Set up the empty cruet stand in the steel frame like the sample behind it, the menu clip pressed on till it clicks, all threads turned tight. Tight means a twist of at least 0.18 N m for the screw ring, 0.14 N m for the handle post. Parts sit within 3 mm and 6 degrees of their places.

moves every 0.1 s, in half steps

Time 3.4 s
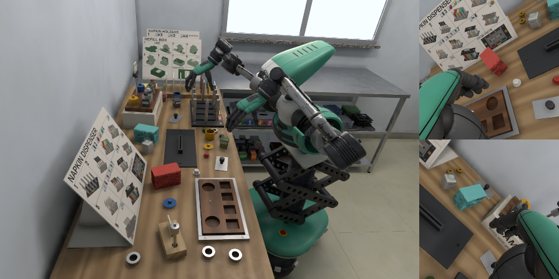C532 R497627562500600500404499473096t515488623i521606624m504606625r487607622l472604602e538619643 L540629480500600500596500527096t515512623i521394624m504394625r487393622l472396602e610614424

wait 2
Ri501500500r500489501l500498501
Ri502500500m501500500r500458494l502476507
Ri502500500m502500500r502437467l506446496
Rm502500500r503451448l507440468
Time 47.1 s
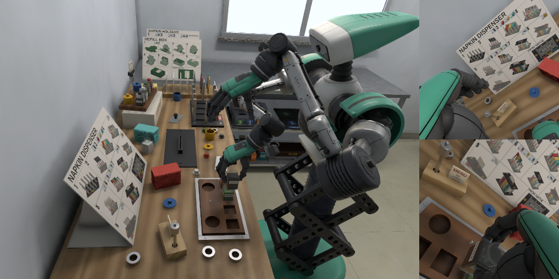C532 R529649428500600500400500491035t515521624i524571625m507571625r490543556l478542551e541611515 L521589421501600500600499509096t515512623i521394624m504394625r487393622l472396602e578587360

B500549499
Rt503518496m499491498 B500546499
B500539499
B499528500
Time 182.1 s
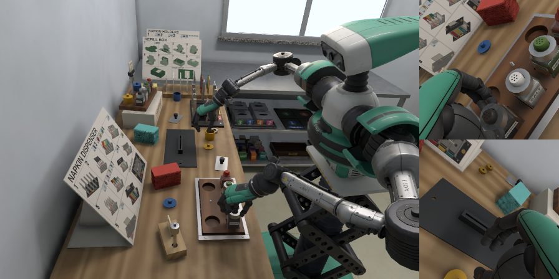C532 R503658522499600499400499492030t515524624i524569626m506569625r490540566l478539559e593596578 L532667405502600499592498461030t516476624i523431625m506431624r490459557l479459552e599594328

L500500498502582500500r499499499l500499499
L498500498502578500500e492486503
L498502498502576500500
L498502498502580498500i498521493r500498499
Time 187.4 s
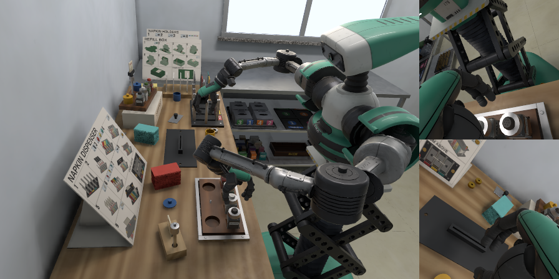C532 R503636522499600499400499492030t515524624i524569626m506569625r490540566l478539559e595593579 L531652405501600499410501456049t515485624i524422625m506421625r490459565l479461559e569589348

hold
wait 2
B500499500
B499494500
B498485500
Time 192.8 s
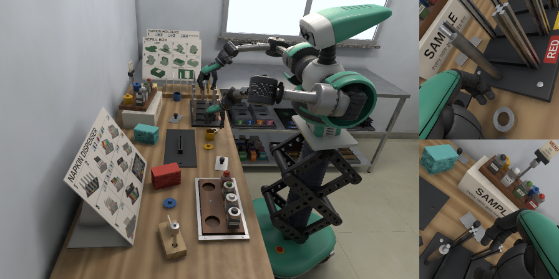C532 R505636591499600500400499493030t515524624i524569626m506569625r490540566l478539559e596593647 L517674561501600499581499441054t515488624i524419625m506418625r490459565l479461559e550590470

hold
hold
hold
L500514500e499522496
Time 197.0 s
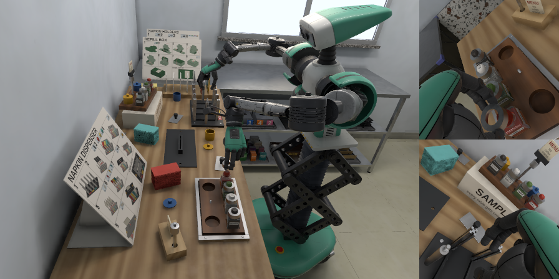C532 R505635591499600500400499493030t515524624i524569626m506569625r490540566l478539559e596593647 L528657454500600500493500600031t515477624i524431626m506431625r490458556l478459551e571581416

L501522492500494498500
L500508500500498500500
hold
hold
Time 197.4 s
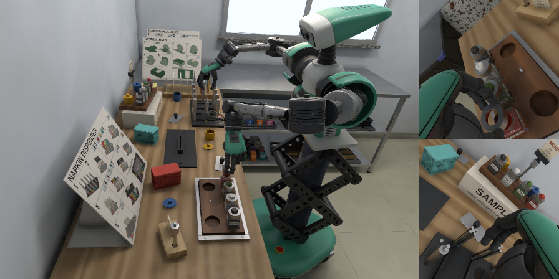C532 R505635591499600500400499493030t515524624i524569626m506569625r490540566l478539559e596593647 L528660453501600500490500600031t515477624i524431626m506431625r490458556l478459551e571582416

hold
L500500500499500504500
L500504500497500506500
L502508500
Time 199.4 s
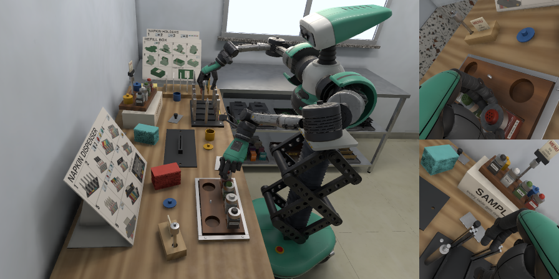C532 R505635591499600499400499493030t515524624i524569626m506569625r490540566l478539559e596593647 L528666453497600501556501583031t515477624i524431626m506431625r490458556l478459551e582584406

L500502500500610502500
L500502500500612502500e624540447
L500500500500610502500
L502502498500600502500
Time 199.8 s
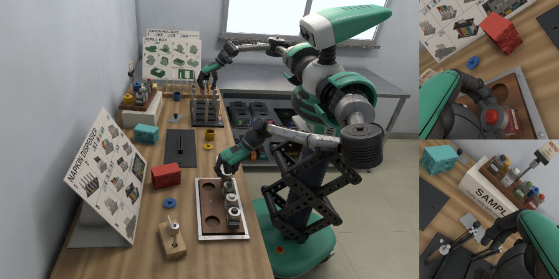C532 R505635591499600500400499493030t515524624i524569626m506569625r490540566l478539559e596593647 L528666453499600502598500519031t515477624i524431626m506431625r490458556l478459551e605592395

L502502498502592502500t501482496m500508498r500499500l500499500
L500502500502584502500
L498502500502578502500
L498502498502574500500
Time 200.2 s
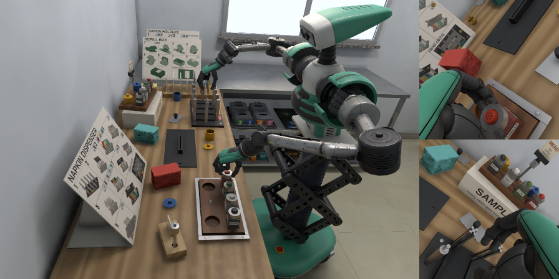C532 R505635591499600500400499493030t515524624i524569626m506569625r490540566l478539559e596593647 L528666454500600503591501459031t515477624i524431626m506431625r490457556l478458551e614593393

L498502498502574500500
L500500500502574500500
L500500500502576500500
L498502502500584500500e449506511
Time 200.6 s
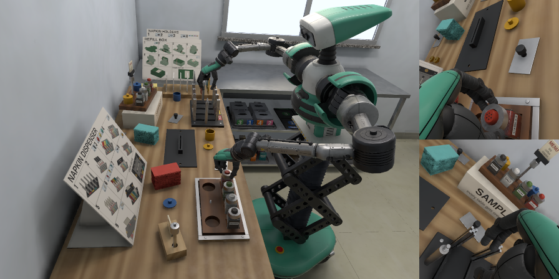C532 R505635591499600500400499493030t515524624i524569626m506569625r490540566l478539559e596593647 L528666453502600503558501418031t515478624i524431626m506431625r490457556l478458551e609592394

L498502502500596500500
L500502502500606500500
L500500500500612500500
L500502500500612500500e405502545
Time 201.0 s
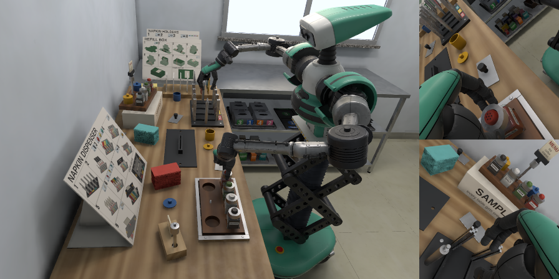C532 R505635591499600500400499493030t515524624i524569626m506569625r490540566l478539559e596593647 L528666453503600501489501401031t515478624i524431626m506431625r490457556l478458551e593594399

L500502502500612500500
L500500500498610500500
L500502500498610500500e421494559
L500502500496612501500e429484560
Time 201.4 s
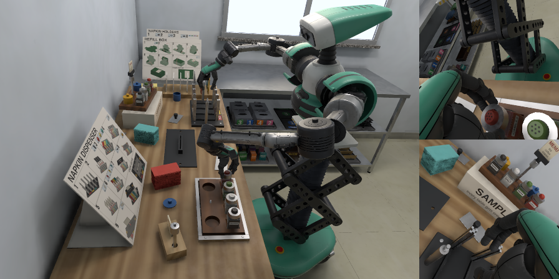C532 R505635591499600500400499493030t515524624i524569626m506569625r490540566l478539559e596593647 L528666453502600500422502437031t516478624i524431626m506432625r490457556l478458551e576594410

L500500500496612501500
L500500500496588499500t500490498i499506499m500504499e459490542
L500502500496548499500t499500500i500501500m500501500
L500502498498516500500t500501500i500499500m500499500
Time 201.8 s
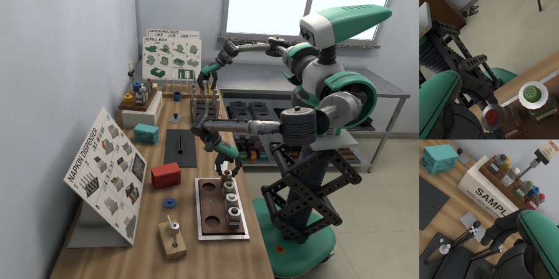C532 R505635591499600500400499493030t515524624i524569626m506569625r490540566l478539559e596593647 L528666454502600498400502492033t516479624i524431626m506431625r490457556l478458551e568592418

Lt500501500i500499500m500498500
L500500498498476500500t500502500i500498500m500497500
L498500498498434500500t500502500i500497500m500497500
L498500498500400500500t499507500i500491499m500493500r500501504l501502502e541504458
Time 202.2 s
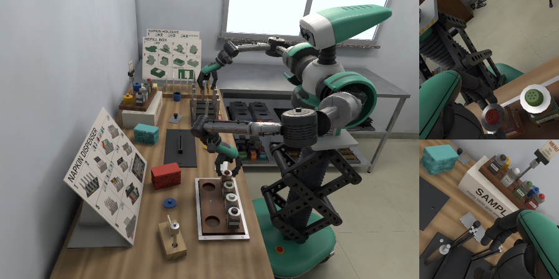C532 R505635591499600500400499493030t515524624i524569626m506569625r490540566l478539559e596593647 L528666454502600497402502481037t516481624i524429626m506429625r490457556l478458551e570593416

L500500498500390500500t499505500i500493499l500501503
L500498498500388500500t499502500r500503504l501502505
L500498498502388500500m500498500r500501505l500501504e577500443
L500498498502388502500t500499500r500501505
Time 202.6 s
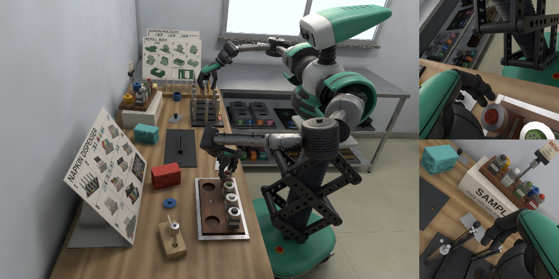C532 R505635591499600500400499493030t515524624i524569626m506569625r490540566l478539559e596593647 L528667454504600499443501418049t515485624i524421625m506422625r490460561l478460555e583593405

L500498498502388502500r500500504l500500502
L502498498500388500500
L502498500502388500500l501500502
L500498500502396502500r500500501e581494475
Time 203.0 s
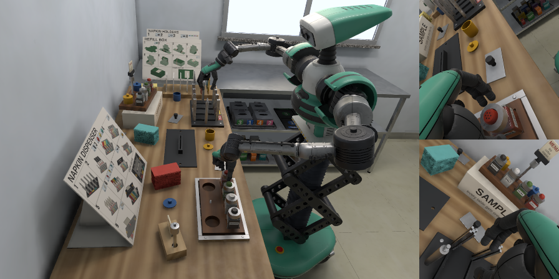C532 R505635591499600500400499493030t515524624i524569626m506569625r490540566l478539559e596593647 L528667453504600502527500404048t515485624i524421625m506421625r490460565l478460558e601594396

L500498500500408502500
L500496500500418502500i499501500
L502498502500422502500l500501501
L500498502500424502500
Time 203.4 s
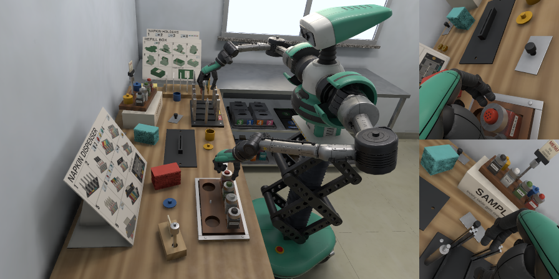C532 R505635591499600500400499493030t515524624i524569626m506569625r490540566l478539559e596593647 L528667453502600503573501432048t515485624i524422625m506421625r490460566l479460559e612593393

L500498502502426500500
L502498502500422500500
L502500500500416500500
L498498500500410502500e461510507
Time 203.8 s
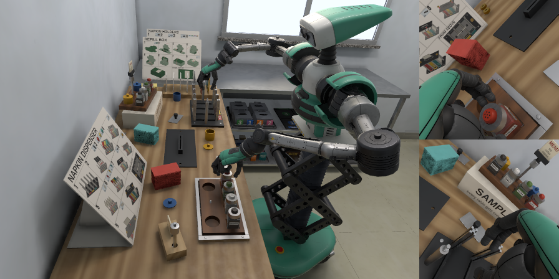C532 R505635591499600500400499493030t515524624i524569626m506569625r490540566l478539559e596593647 L528667453500600503598500480048t515485624i523422625m506421625r490460566l478461560e613594393

L498500500500400500500
L500500502500392498500
L500498502498390498500
L500500500498390498500t500497500i500503500m500503500e386510550
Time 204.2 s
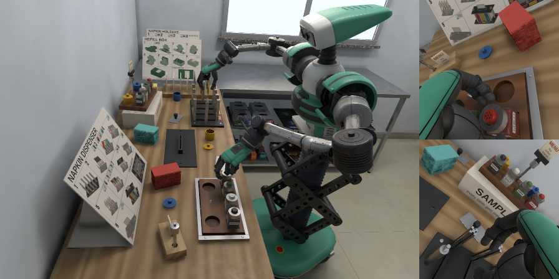C532 R505635591499600500400499493030t515524624i524569626m506569625r490540566l478539559e596593647 L528666453497600503582501558048t515485624i523422625m506421625r490460566l478461560e596597398

L500500502498388498500t500495499i500502500r500500499l501500499
L502500502497388496500t500499500i501500500m500501500r501500500l501500500
L502500502499388496500t500498500i500501500m500501500r500499500e421522559
L502500502499402496500t501492499i500505500m500505499r500500498l500499499e440512551
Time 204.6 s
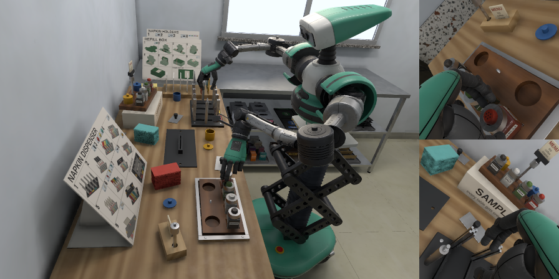C532 R505635591499600500400499493030t515524624i524569626m506569625r490540566l478539559e596593647 L528666453496600500526501597043t515482624i524423625m507424625r490460566l479461559e578600409

L502500502499442496500t501484497i499508499m499508498r500500497l500500497
Lt500502500i500499500m500499500r500500501l500500501
Lt499506501r500500502l500500502
Lt499507502l500500502
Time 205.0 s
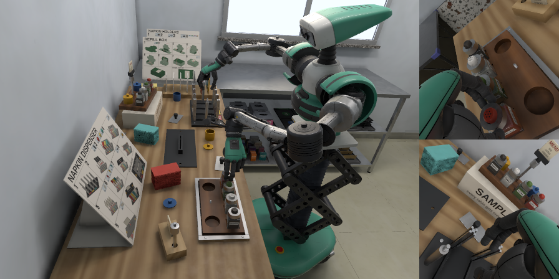C532 R505635591499600500400499493030t515524624i524569626m506569625r490540566l478539559e596593647 L528666453497600499491501600039t515479624i523426625m506425625r490460566l479461559e574601413

Lt500503500
L500498500t500495500i500503500m500504500
L500496500t500493499i500504500
L500496498500502500500t500495500i500504500m500505500
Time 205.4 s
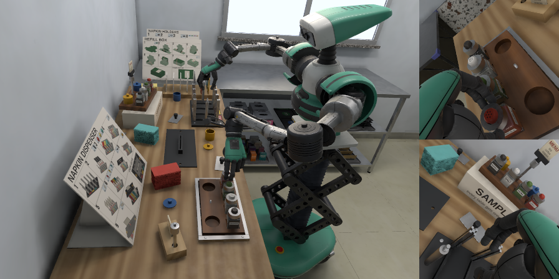C532 R505635591499600500400499493030t515524624i524569626m506569625r490540566l478539559e596593647 L528666453497600499491501600035t515478624i524428625m506428625r490460566l479461560e574601413

L500498498501502496500t500499500i500504500m500505500e496490503
L500498498501502494500t500501500i500504500m500499500e494484503
L500498500501500496500t500499500i500499500m500501500
L500498500500512498500t501490498i500502499m500504498r500500499l500500499e502488498
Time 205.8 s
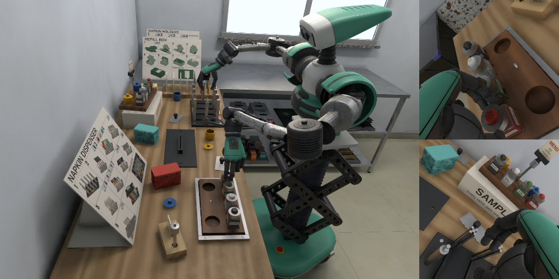C532 R505635591499600500400499493030t515524624i524569626m506569625r490540566l478539559e596593647 L528666453500600500493500600035t515479625i524429625m506429625r490460566l479461560e573599413

L500500500500550500500t501484497i499505499m500507498r500500497l501500497
L500500498500586500500t501486497i499506499e541474462
L502500498500606500500t501486497i499507499m500507498r500500497l501499497
L502500500500610500500t501484496m499508497r500500497l501500497
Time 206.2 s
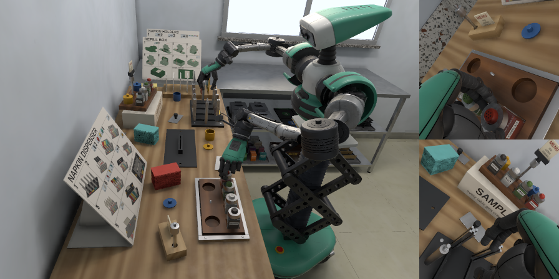C532 R505635591499600499400499493030t515524624i524569626m506569625r490540566l478539559e596593647 L528666453501600500551500586032t516477624i523430625m506430625r490460563l479461556e580595406

L502500500500610500500t501482495i499508498m499509497r500500497l500500498
L502500500500610500500r500500497l500500498
L502498500502612500500t500483496r500500497l500500498
L502498500502610502500l500499498
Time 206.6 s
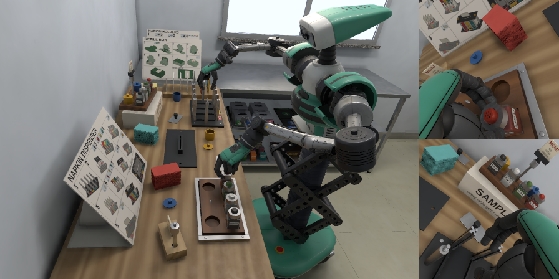C532 R505635591499600499400499493030t515524624i524569626m506569625r490540566l478539559e596593647 L528666453502600499597498525032t516476624i523429625m505430625r491460559l479461553e600594396

L500498498502602502500r499499498l500499498
L500500498502596500500
L500500498502588500500
L500498498502582502500t499483496r500499499l500499499
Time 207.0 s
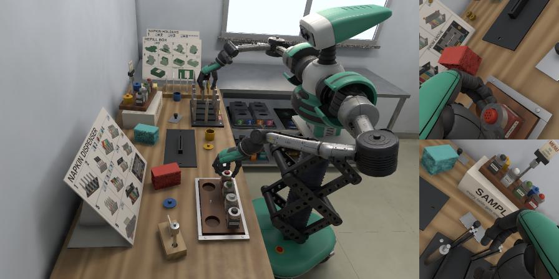C532 R505635591499600500400499493030t515524624i524569626m506569625r490540566l478539559e596593647 L528666453501600498591498460032t516476624i523429625m505430625r490459557l479460552e613595393

L500498498502578500500
L500498498502578500500e478490503
L500500500502578500500r500499499
L498498498502582500500
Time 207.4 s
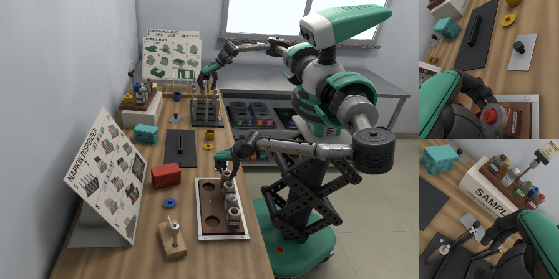C532 R505635591499600500400499493030t515524624i524569626m506569625r490540566l478539559e596593647 L528667453500600498556499417032t515476624i523430625m505430625r490458556l478459551e610593394

L500500500502594498500
L500500500502606498500
L498500500502610498500
L498498500502612498500e405500541
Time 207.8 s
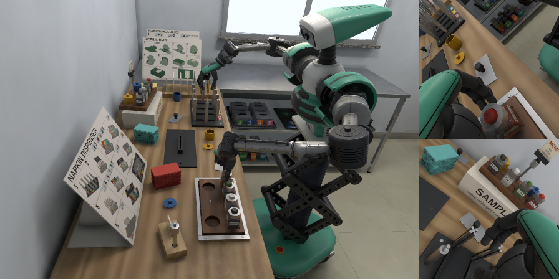C532 R505635591499600500400499493030t515524624i524569626m506569625r490540566l478539559e596593647 L528667453500600499486499401032t515476624i523430625m505430625r490458556l478459551e596594398

L500498502500612498500
L500498502500612498500e409496555
L500500502500610498500
L500498500498610498500e429492556
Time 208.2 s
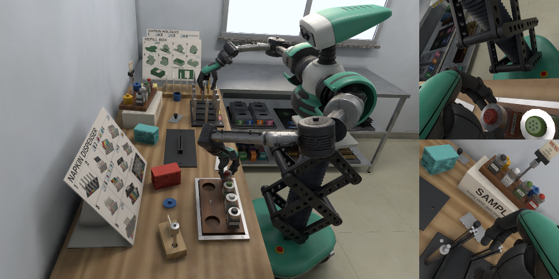C532 R505635591499600500400499493030t515524624i524569626m506569625r490540566l478539559e596593647 L528667453500600500420500440032t515476624i523430625m505430625r490458556l478459551e579594408

L500498500498612498500e439488555
L500498500498600498500t499489498i500505499m501506499
L500498502498560498500t500497500i500501500m500501500
L500498502498524498500t500501500i500499500m500499500
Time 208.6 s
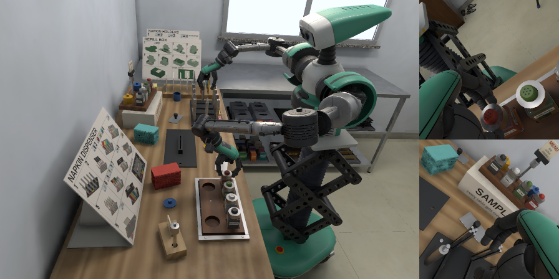C532 R505635591499600500400499493030t515524624i524569626m506569625r490540566l478539559e596593647 L528666453500600500400500491033t514477625i524429625m506429625r490458556l478459551e569592416

Li500498500m499499500
L502500500500486500500t500501500i500498500m500498500e502496498
L502500500500446500500t500502500i500497500m500498500
L500500500500408500500t500507500i500494500m500494500r500501502l500501501
